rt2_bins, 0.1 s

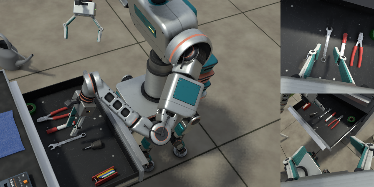R 448 -86 255, 36 58 -73, 84 -54 -1, 144. L 638 252 90, 40 0 -91, 0 -100 0, 44. Camera 897 1176 1398, -36 -56 -75, -88 46 7

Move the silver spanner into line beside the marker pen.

0 128 128 128 128 128 128 0 121 128 145 128 129 128 124
